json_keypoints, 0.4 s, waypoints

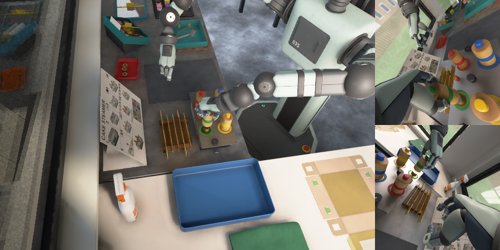R 601 -201 196, -1 0 -100, 62 79 0, 24, tips 13 14 90, 14 65 91, 6 36 62, -8 34 55. L 577 18 171, 0 1 -100, -47 88 0, 28, tips 12 -19 104, 19 -60 105, 5 -59 105, -9 -36 47. Base. Camera 968 436 929, -33 -46 -82, -84 54 4
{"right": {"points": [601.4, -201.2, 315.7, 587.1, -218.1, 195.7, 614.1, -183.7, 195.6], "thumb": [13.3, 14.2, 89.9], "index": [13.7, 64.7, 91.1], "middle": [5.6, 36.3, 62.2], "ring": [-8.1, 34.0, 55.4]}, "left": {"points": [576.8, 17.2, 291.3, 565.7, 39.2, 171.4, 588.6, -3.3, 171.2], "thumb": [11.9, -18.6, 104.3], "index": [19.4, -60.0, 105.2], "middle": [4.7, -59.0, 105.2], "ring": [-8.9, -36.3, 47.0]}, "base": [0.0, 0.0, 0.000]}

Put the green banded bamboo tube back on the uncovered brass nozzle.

{"right": {"points": [602.3, -225.2, 317.7, 588.3, -242.8, 197.8, 614.9, -207.9, 197.6], "thumb": [13.4, 13.4, 90.3], "index": [14.3, 65.1, 91.1], "middle": [5.7, 36.5, 61.8], "ring": [-8.1, 34.0, 54.7]}, "left": {"points": [576.9, 18.5, 279.3, 569.2, 32.8, 159.2, 585.1, 3.1, 159.4], "thumb": [14.3, -44.8, 96.0], "index": [17.9, -44.8, 101.2], "middle": [4.7, -46.7, 100.7], "ring": [-8.8, -35.5, 47.5]}, "base": [0.5, 0.1, 0.000]}
